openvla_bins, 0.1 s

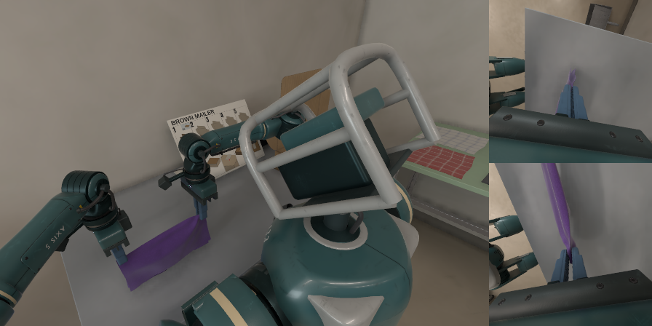R -123 144 701, 0 87 50, -66 -37 65, 8. L -291 222 578, 5 85 53, -66 -37 65, 2. Base. Camera 624, -2 -86 -52

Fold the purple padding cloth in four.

140 124 132 128 128 128 10 140 124 132 128 128 128 8 128 128 128
